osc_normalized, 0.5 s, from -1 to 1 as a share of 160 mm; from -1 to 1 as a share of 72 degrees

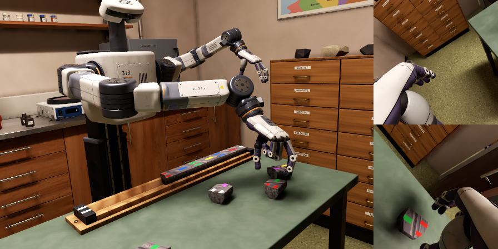R 719 -76 81, 0 -17 -99, 100 2 0, 62, tips 15 8 125, 24 85 126, 7 86 126, -10 40 66, -22 39 60. L 400 440 266, 0 0 -100, -100 0 0, 96, tips 15 12 123, 21 -106 124, 4 -106 125, -13 -107 122, -28 -104 102. Base. Camera 1024 -783 366, -62 75 -21, 78 63 -6

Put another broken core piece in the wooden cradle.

[0.006, 0.047, -0.141, 0.000, 0.000, 0.000, -0.29, 0.000, 0.000, 0.000, 0.000, 0.000, 0.000, 0.000, 0.000, 0.000, 0.000, 0.000, 0.000, 0.000, 0.000, 0.000, 0.000, 0.000, 0.000, 0.000, 0.000, 0.000, -1.00, 0.000, 0.000, 0.000, 0.000, 0.000, 0.000, 0.000, 0.000, 0.000, 0.000, 0.000, 0.000, 0.000, 0.000, 0.000, 0.000, 0.000, 0.000]
